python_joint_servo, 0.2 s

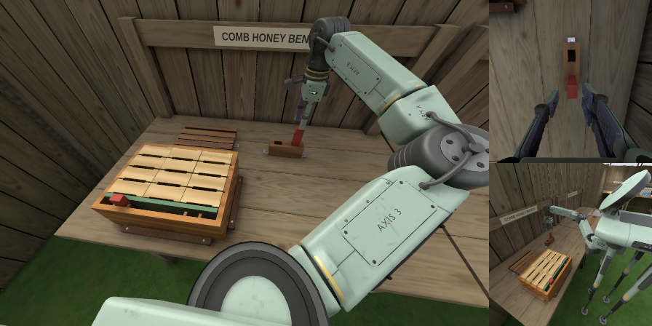R joints 56 108 -78 82 -74 105 -59, 760 -124 179, 0 -1 -100, 100 -2 0, 40. Torso joints 612. Base. Head 8 49. Camera 233 11 519, 65 9 -75, 14 -99 0
arm.servo_j([0.985, 1.879, -1.353, 1.435, -1.290, 1.824, -1.035])
arm.gripper.move(0.040)
torso.move(0.612)
base.move(0.000, 0.000, 0.000)
head.move(0.142, 0.850)

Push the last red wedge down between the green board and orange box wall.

arm.servo_j([0.986, 1.875, -1.356, 1.436, -1.293, 1.821, -1.035])
